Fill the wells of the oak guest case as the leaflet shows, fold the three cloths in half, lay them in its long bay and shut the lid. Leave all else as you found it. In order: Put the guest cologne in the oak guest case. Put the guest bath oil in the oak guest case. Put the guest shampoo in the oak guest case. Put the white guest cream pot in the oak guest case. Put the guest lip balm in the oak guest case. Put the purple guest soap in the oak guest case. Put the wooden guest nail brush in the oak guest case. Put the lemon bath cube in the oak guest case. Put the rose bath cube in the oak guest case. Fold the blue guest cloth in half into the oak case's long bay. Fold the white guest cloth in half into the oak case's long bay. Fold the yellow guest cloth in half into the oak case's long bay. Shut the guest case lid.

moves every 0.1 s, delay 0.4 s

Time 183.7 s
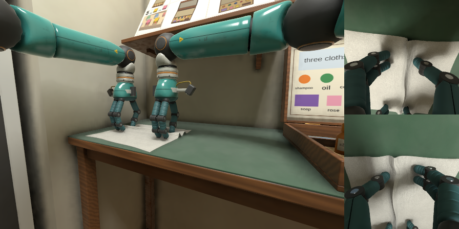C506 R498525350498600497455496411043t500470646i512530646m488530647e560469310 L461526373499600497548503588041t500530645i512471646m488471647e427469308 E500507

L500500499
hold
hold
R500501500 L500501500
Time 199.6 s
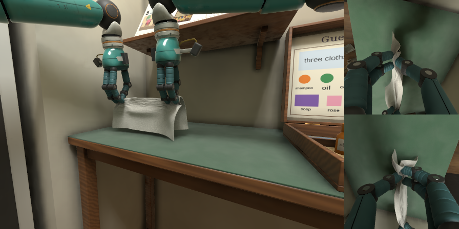C506 R503501347507598519464521409000t500492643i512506644m488507645e566454308 L462500367508598519536479591001t500496643i512478645m488479646e409460302 E500507

R512490497504493499500 L508488488504493499500
R512490497504493499500 L509489487504493499500
R513490497504493499500 L509490485504493499500
R513491496504493499500 L510491484504493499500
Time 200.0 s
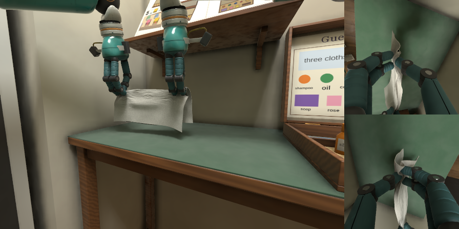C506 R507495346507596527474528408000t500492643i512506644m488507645e572450307 L464494362507596527526472592001t500496643i512478645m488479646e405457300 E500507

R513493496504493499500 L510493484504493499500
R512495496504494499500 L510494485504493499500
R511497496503495499500 L509496486503494500500
R509498496503496499500 L507497488503496500500
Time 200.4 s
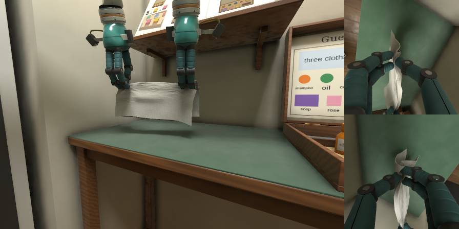C506 R513491345505594534485534407000t500492643i512506644m488507645e579448305 L468489357505594534516465593000t500496643i512478645m488479646e404454298 E500507

R508499497502496500500 L506498491502497499500
R506499498502497500500 L505499493501497499500
L503500496
hold
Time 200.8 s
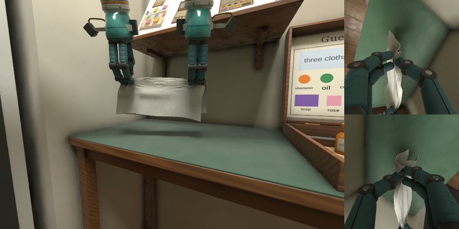C506 R517489344503592540493540409000t500492643i512506644m488507645e586447302 L472487350503592540507460591000t500496643i512478645m488479646e404453298 E500507

R500500500
hold
hold
hold
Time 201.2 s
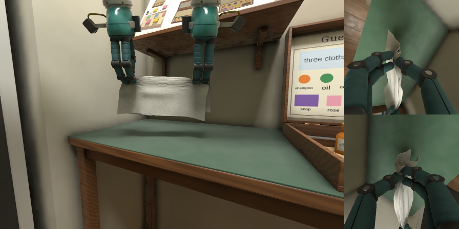C506 R519488343502591542496542410000t500492643i512506644m488507645e590448301 L474487348502591542503458591000t500496643i512478645m488479646e405452298 E500507

hold
R500499499
hold
hold
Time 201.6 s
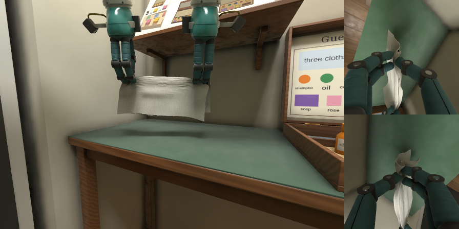C506 R519488343502591542496542409000t500492643i512506644m488507645e590448301 L474487348502591542503458591000t500496643i512478645m488479646e405452298 E500507

hold
hold
hold
hold
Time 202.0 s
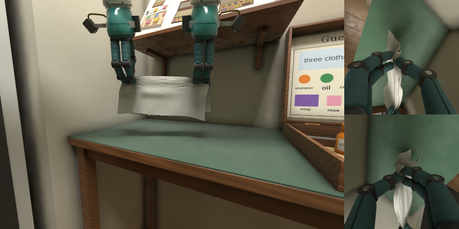C506 R519488343502591542496542409000t500492643i512506644m488507645e590447301 L474487348502591542503458591000t500496643i512478645m488479646e405452298 E500507

hold
hold
hold
B500499495
